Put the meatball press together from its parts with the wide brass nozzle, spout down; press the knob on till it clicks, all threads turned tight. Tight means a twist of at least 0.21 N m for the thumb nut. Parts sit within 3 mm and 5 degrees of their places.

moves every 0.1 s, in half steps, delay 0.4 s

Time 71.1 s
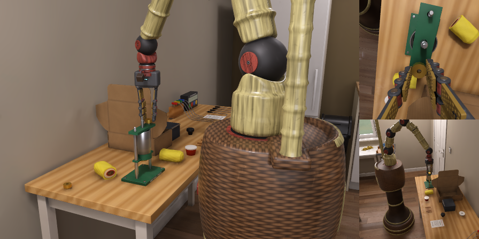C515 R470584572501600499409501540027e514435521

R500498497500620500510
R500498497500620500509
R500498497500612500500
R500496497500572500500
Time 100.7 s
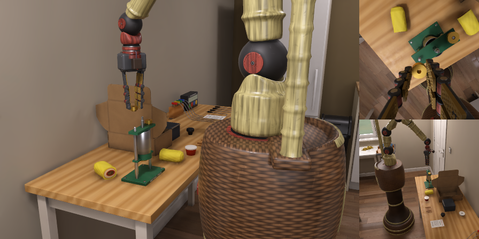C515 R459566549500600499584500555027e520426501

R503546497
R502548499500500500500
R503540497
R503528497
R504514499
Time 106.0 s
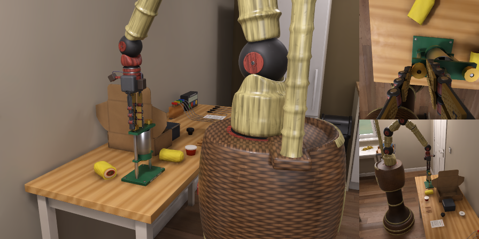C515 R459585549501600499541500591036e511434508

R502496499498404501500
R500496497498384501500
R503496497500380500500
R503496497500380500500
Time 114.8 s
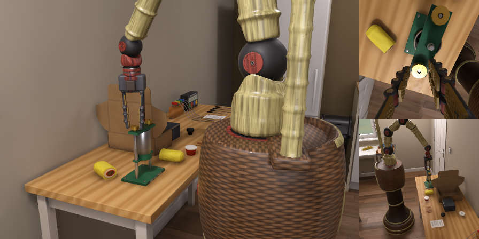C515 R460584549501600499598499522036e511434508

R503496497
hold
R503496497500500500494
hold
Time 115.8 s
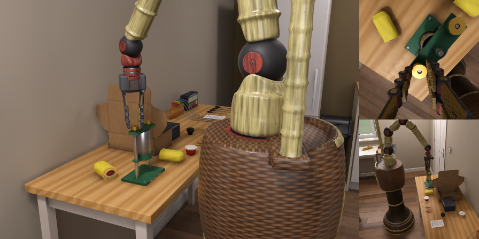C515 R459584549501600499597499523027e512434508

R502496496500612500500
R502498496500612500500
R502498496500612500500
R502498496500612500500
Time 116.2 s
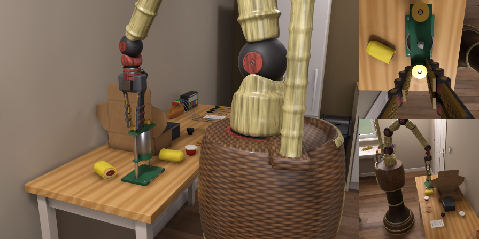C515 R460584549502600500577499436027e512434508

R500498497500610500500
R500498497501610502500
R500498497501612502500
R500498497501612502500
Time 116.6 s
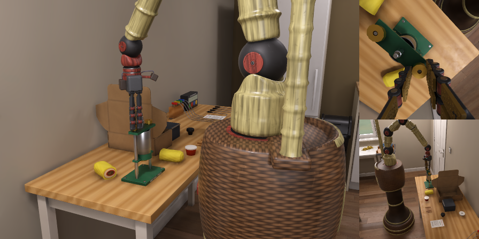C515 R460584549502600499515499401027e511434508

R500498497500612500500
R499498498500612500500
R499498498502612499500
R499498498503612500500
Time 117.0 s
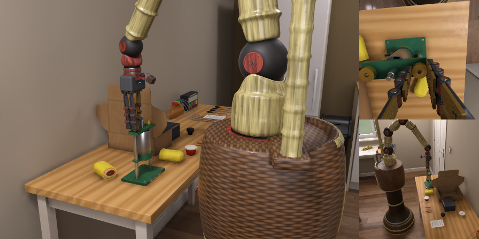C515 R460584549501600499430500429027e511434508

R499496498503610500500
R499496498501610502500
R500496500501612502500
R500496500501612502500
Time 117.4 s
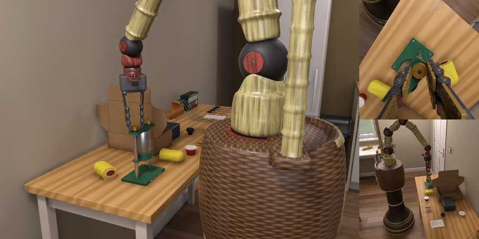C515 R460584549502600499400502494027e511434508

R500496500501612502500
R500496500503612500500
R502496499503612500510
R502496499503610500509
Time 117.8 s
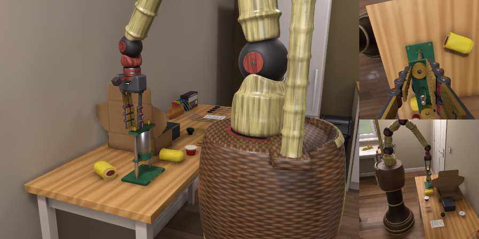C515 R460584549502600499428502570027e511434508

R502496499501604502500
R502496499500566500500
hold
hold
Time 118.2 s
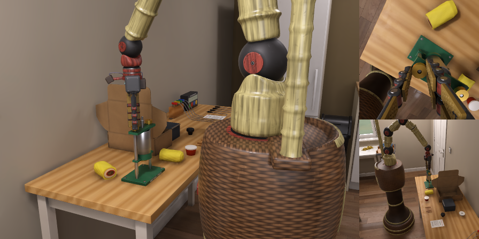C515 R459584549501600499514501599027e511434508

R503498497503492500500
R503498497501450502500
R503498497500404500500
R502496499500384500500
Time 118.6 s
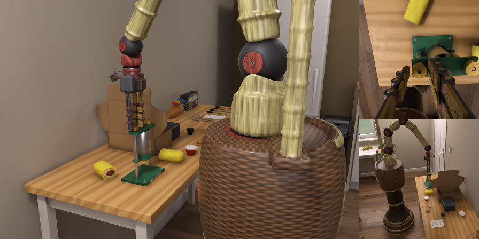C515 R459584549501600498542501591037e511434508

R502496499500380500500
R502496499500380500500
R503496497500380500500
R503496497497380500500
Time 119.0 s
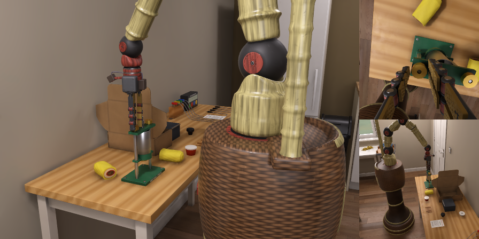C515 R459584549501600499485501599037e511434508

R503498497497380500500
R502498499500380500500
R502498499500378500500
R503496497500378500500
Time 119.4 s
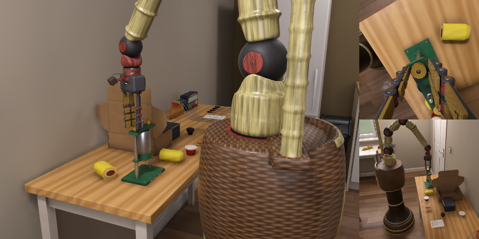C515 R460584549501600500419501559037e511434508

R503496497498380501500
R503496497498380501500
R502496499500380500500
R502498499500380500500
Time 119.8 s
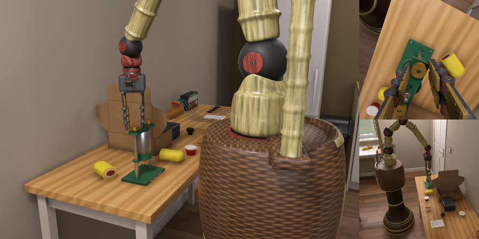C515 R459584549502600499404501473037e511434508

R500498497500380500500
R500496497500380500500
R503496497500380500500
R503496497498380501500
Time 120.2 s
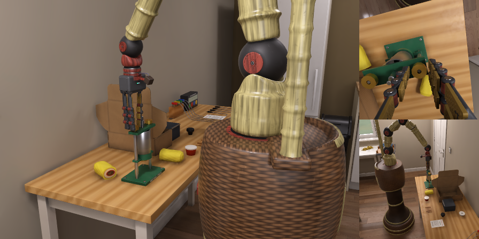C515 R460584549501600499461500408037e511434508

R502498499498380501500
R502498499500380500500
R502496499500378500486
R503496497500378500500
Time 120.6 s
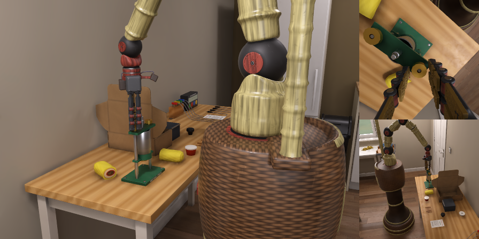C515 R460584549501600499557498418037e511434508

R503496497498388501500
R503498497498430501500
R502496499500474500500
hold
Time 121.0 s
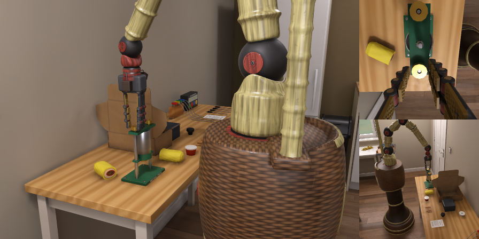C515 R459584549502600499600498495036e511434508

hold
R500496497501502502494
hold
hold
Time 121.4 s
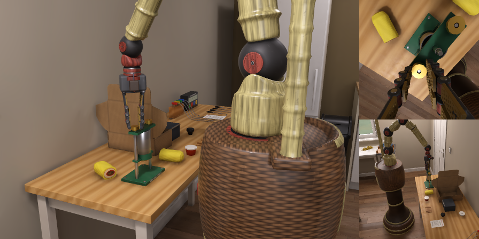C515 R460584549502600499597499526027e511434508

R502498499500550500500
R502498499500600500500
R502498499500620500500
R500498497500620500500
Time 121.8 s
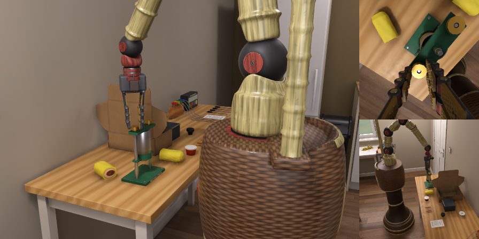C515 R460584549501600499597499525027e511434508

R500498497502620499500
R500498497502620499500
R502498499500620500500
R502498499501620502500
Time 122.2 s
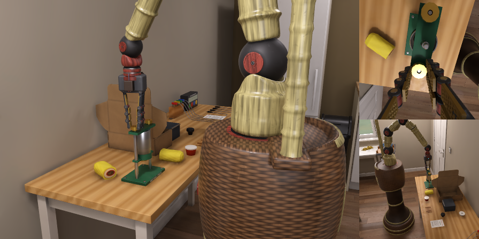C515 R460584549501600499590498457027e511434508

R502498499501620502500
R502498499501620502500
R500498497502622499500
R500498497502622499500
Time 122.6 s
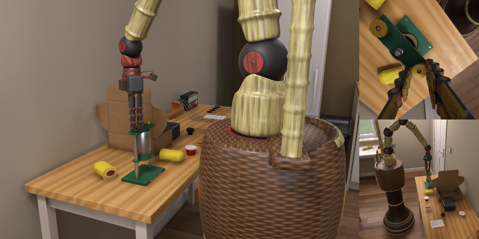C515 R460584549502600499523498403027e511434508

R502498499503620500500
R502498499503620500500
R502498499503620500500
R502498499500620500500
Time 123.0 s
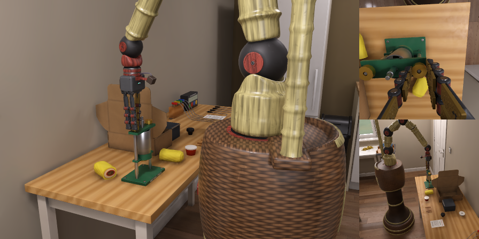C515 R460585549502600499430500429027e511435508

R502498499500620500500
R502498499502620499500
R502498499502620499500
R500498497502620499500
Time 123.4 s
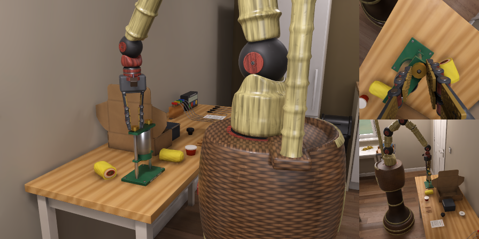C515 R460585549501600499400501499027e511435508

R502498499501622502500
R502498499501622502510
R502498499502620499509
R500498497502612499500
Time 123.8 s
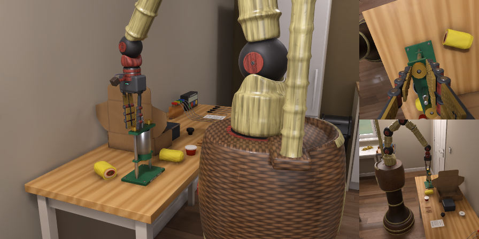C515 R460585549502600499437502577027e511435508

R500498497503570500500
R503496497501526502500
hold
R503496497500492500500
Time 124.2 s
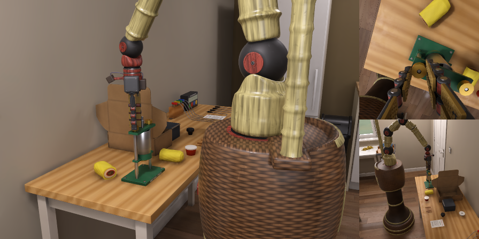C515 R459585549502600499530501595033e511435508

R503496497500448500500
R502496499500404500500
R502496499500384500500
R502498499500380500500
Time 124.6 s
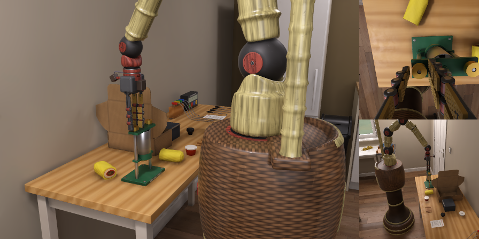C515 R459585549501600499541500591036e511434508

R503498497500380500500
R503496497500380500500
R503496497498380501500
R502496499497378500500
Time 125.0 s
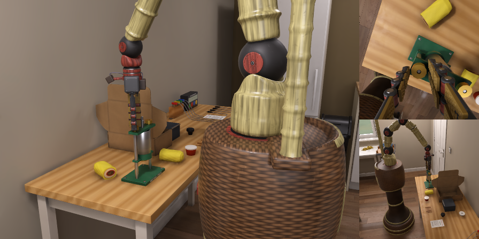C515 R459585549501600499462501593036e511434508

R502496499500378500500
R502498499500380500500
R503498497500380500500
R503496497500380500500
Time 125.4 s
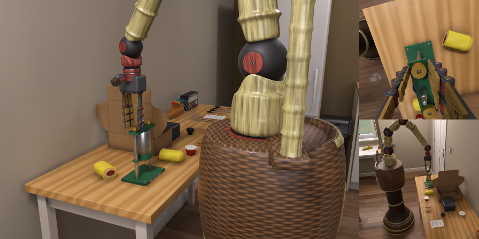C515 R460585549501600499404502528036e511434508

R503496497500380500500
R502496499500380500500
R500498497498380501500
R500498497498380501500
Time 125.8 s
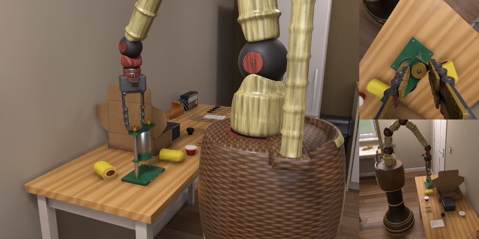C515 R459585549501600499413501451036e511434508

R503498497500380500500
R503496497500380500500
R503496497500378500500
R502496499500378500500
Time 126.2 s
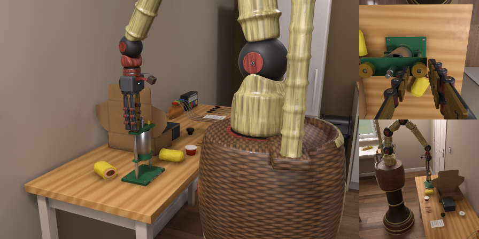C515 R459585549501600499494499400036e511435508

R502496499500380500500
R502496499500380500486
R502498499498380501500
R503498497498388501500
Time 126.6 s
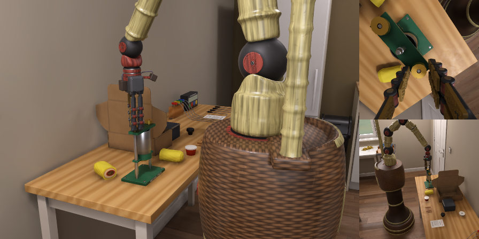C515 R460585549502600499575498434036e511434508

R503496497500430500500
R503496497500474500500
R503496497
hold
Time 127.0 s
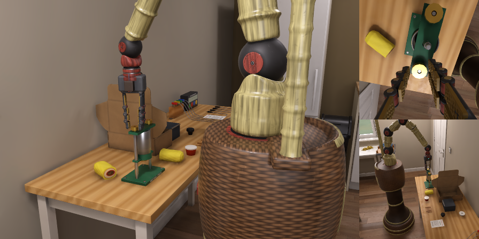C515 R459585549501600499600499506035e511435508

R503496497501500502494
hold
hold
R503496497500550500500
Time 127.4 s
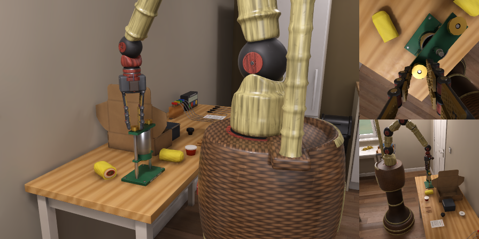C515 R459585549501600499596499527028e511435508

R503496497500600500500
R503496497500620500500
R503496497500620500500
R502496496500620500500
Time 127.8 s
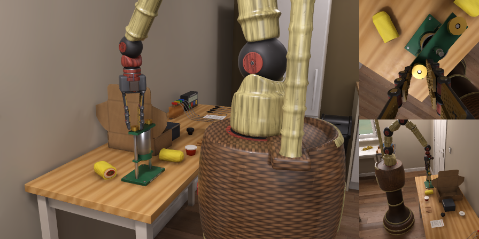C515 R459585549501600499599499513027e511434508

R502496496500620500500
R502496496500620500500
R502496496500620500500
R500496497500620500500
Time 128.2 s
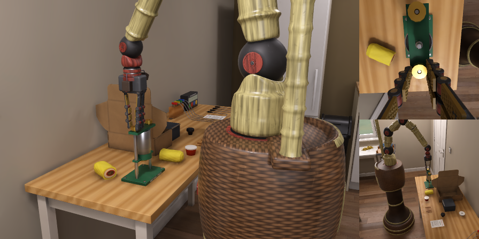C515 R460585549501600499580499439027e511434508

R500496497500620500500
R500496497502620499500
R500496497502620499500
R500496497500620500500
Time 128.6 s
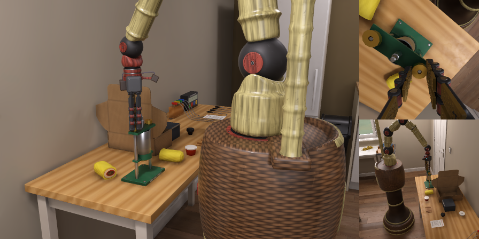C515 R460585549501600499491499400027e511434508

R500496497501616502500
R499496498501594502500
R499496498501570502500
R499496498500558500500
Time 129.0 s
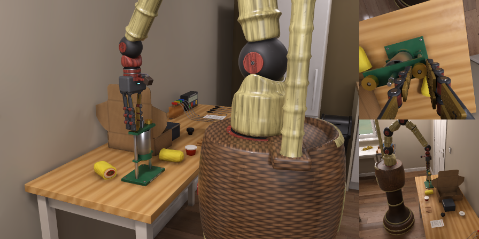C515 R460585549502600499417501445027e511435508

R499496498500554500500
R499496498503554500500
R499496498503554500500
R500496500500556500500
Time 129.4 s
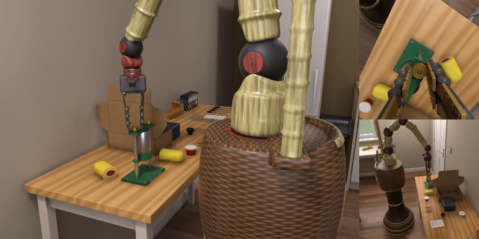C515 R460585549501600499400501495027e511435508

R500496500500556500500
R500496500501554502500
R500496500501554502500
R500496500501556502500
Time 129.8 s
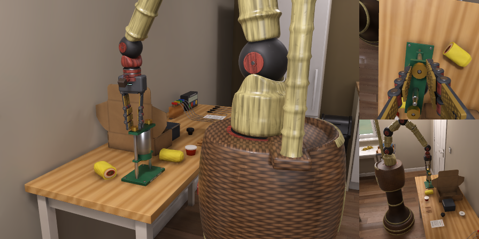C515 R460585549502600499408502540027e511435508

R500496500501556502500
R502496499500556500500
R503496500500552500500
R504496499502540499500
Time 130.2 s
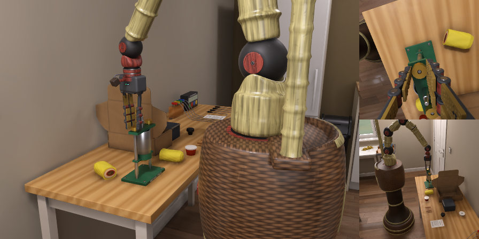C515 R460585549501600499432502573028e511435508

R504496499502528499500
R503496497500496500500
hold
hold
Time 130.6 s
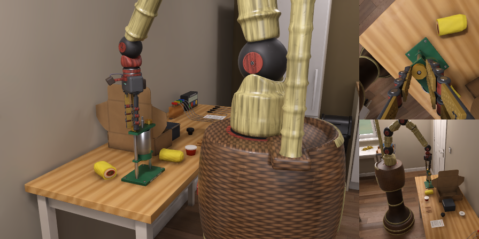C515 R459585549501600499462502592027e511435508

hold
hold
R503496497500504500500
R503496497500510500500
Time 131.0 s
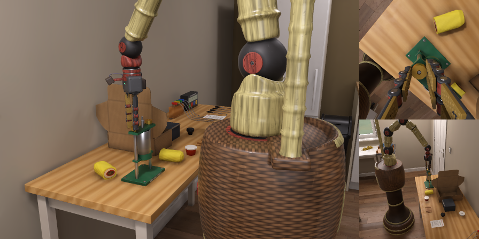C515 R459585549501600499461502592027e511435508

R503496497500514500500
R504496499500514500500
R504496499500512500500
hold
hold
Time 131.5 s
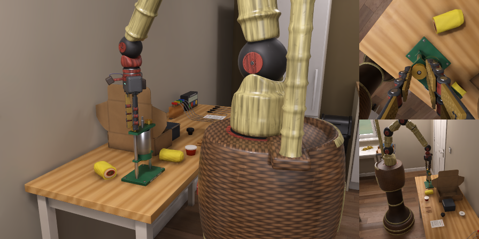C515 R459585549501600499465502594027e511435508

R503496497500502500510
R503496497500502500508
hold
hold
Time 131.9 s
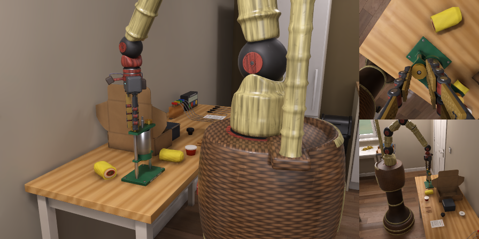C515 R459585549501600499469501595027e511434508

hold
hold
hold
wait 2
R502470499500502503500
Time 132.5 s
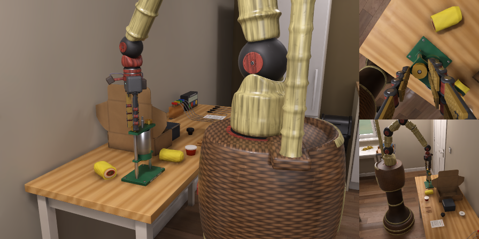C515 R460585549501600499470502595036e511434508

R504440502498506507522
R513416515494516524500
R526410533492528539500
R542424564491532545500
